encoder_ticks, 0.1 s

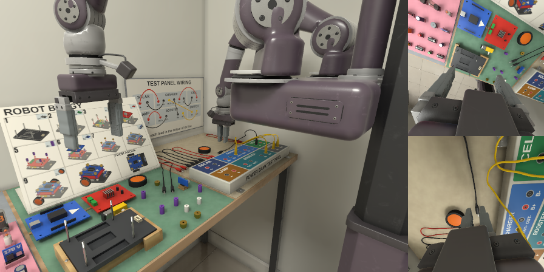R joints 2 57 24 80 0 18 76, 480 -204 64, 1 0 -100, -98 -22 -1, 19. L joints 41 12 37 105 0 25 -24, 310 401 233, 1 0 -100, 30 -95 0, 94. Torso joints 832. Base. Camera -158 550 358, 68 -68 -27, -70 -71 1
2072,2692,2322,2961,2043,2256,2911,19,2510,2188,2469,3247,2053,2330,1780,94,832,0,0,2048

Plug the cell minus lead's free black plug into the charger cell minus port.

2070,2709,2317,2946,2047,2267,2935,19,2511,2188,2470,3248,2053,2330,1780,94,832,0,0,2048
